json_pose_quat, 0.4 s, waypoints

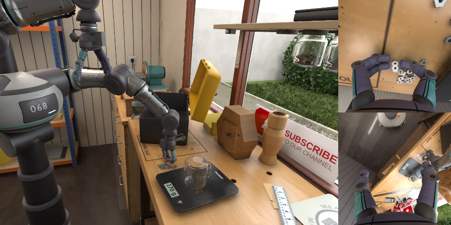R 325 23 357, 0 0 -100, 0 100 0, 83, tips 0 -50 96, 8 49 97, -8 49 97. L 427 253 -1, 0 0 -100, 82 -57 0, 13, tips 0 13 84, 8 -11 84, -8 -11 85. Camera 722 -346 462, -42 83 -37, 89 46 3
{"right": {"position": [0.325, 0.023, 0.357], "rotation": [0.000, 0.001, -1.000, 0.000], "gripper": 0.083, "thumb": [0.000, -0.050, 0.096], "index": [0.008, 0.049, 0.097], "middle": [-0.008, 0.049, 0.097]}, "left": {"position": [0.427, 0.253, -0.001], "rotation": [0.000, 0.887, 0.462, 0.000], "gripper": 0.013, "thumb": [0.000, 0.013, 0.084], "index": [0.008, -0.011, 0.084], "middle": [-0.008, -0.011, 0.085]}}

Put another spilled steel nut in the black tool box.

{"right": {"position": [0.324, 0.023, 0.357]}, "left": {"position": [0.427, 0.253, -0.002], "gripper": 0.003, "thumb": [0.000, 0.007, 0.084], "index": [0.008, -0.007, 0.084], "middle": [-0.008, -0.006, 0.085]}}
